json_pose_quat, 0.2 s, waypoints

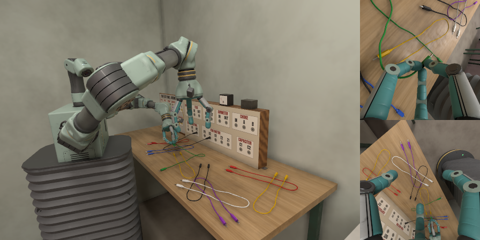R 443 -341 1151, 5 -5 -100, -74 67 -7, 96, tips 0 -56 147, 49 28 147, -49 28 147. L 457 138 917, 6 -62 -78, 8 -78 62, 7, tips 0 18 147, 8 0 142, -8 1 142. Base. Camera 258 -975 1330, 21 95 -24, 97 -23 -6
{"right": {"position": [0.443, -0.341, 1.151], "rotation": [0.014, -0.406, 0.913, -0.032], "gripper": 0.096, "thumb": [0.000, -0.056, 0.147], "index": [0.049, 0.028, 0.147], "middle": [-0.049, 0.028, 0.147]}, "left": {"position": [0.457, 0.138, 0.917], "rotation": [0.328, 0.943, 0.047, 0.016], "gripper": 0.007, "thumb": [0.000, 0.018, 0.147], "index": [0.008, 0.000, 0.142], "middle": [-0.008, 0.001, 0.142]}, "base": [0.000, 0.000, 0.000]}

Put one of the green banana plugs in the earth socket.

{"right": {"position": [0.443, -0.342, 1.151]}, "left": {"position": [0.468, 0.178, 0.920], "rotation": [0.320, 0.934, 0.149, 0.051], "gripper": 0.005, "index": [-0.006, 0.003, 0.134], "middle": [0.005, 0.003, 0.134]}}
